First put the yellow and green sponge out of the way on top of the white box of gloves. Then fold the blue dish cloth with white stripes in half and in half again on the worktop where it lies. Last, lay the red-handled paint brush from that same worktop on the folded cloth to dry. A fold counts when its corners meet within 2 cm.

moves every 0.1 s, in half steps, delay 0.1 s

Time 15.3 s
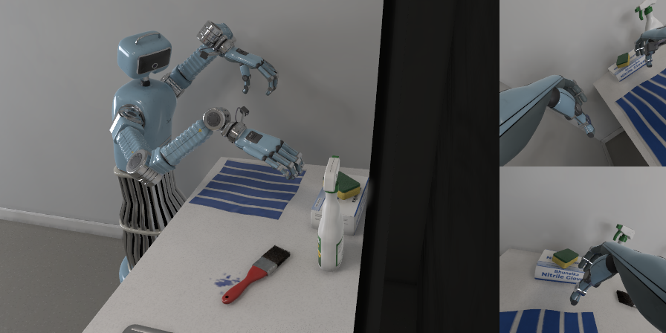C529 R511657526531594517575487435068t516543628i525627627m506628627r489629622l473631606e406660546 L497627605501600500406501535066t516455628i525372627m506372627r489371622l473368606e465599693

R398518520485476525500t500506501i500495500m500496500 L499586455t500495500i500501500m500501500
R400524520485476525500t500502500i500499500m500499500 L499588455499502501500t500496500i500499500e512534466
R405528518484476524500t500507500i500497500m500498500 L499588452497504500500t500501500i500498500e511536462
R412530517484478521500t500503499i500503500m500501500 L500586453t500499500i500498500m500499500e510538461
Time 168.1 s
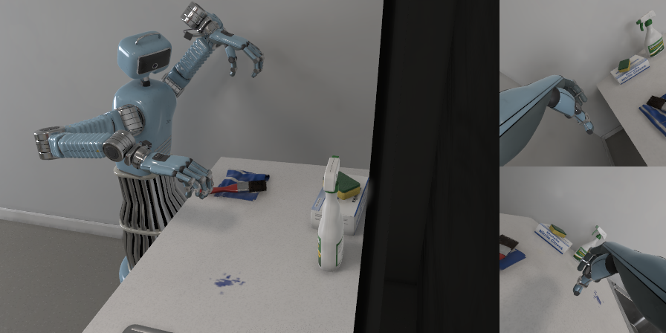C529 R450659504526596492591473469042t516560627i525618627m506618627r489619623l472622606e338635551 L486609608500600499405500531060t516449628i525372627m507373627r489372623l473369606e458593690

hold
hold
hold
hold
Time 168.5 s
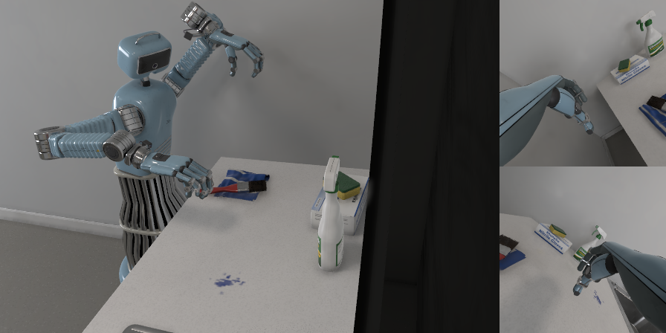C529 R450659505526596492591473469042t516560627i525618627m506618627r489619623l472622606e338634551 L486609608500600499405500531060t516449628i525372627m507373627r489372623l473369606e458593690

hold
hold
hold
hold
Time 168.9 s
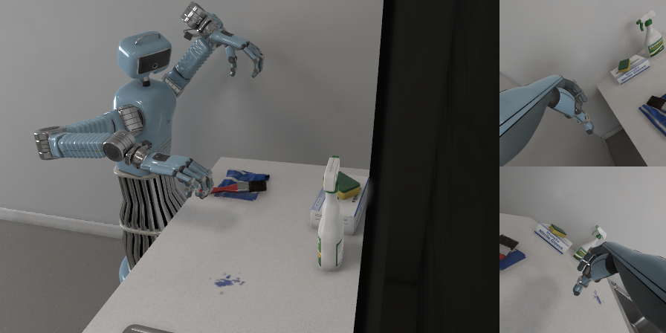C529 R450659505526596492591473469042t516560627i525618627m506618627r489619623l472622606e338634551 L486609608500600500405500531060t516449628i525372627m507373627r489372623l473369606e458593690

hold
hold
hold
hold
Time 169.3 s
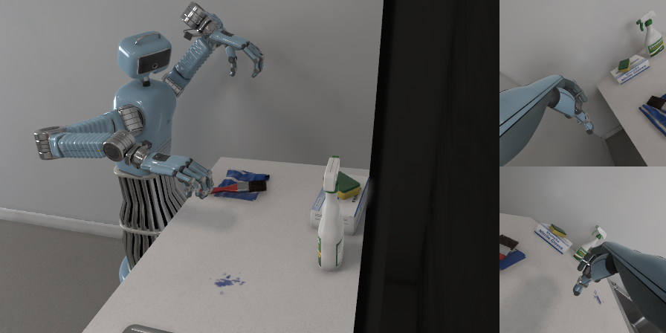C529 R450659505526596492591473469042t516560627i525618627m506618627r489619623l472622606e338634551 L486609608500600500405500531060t516449628i525372627m507373627r489372623l473369606e458593690

done
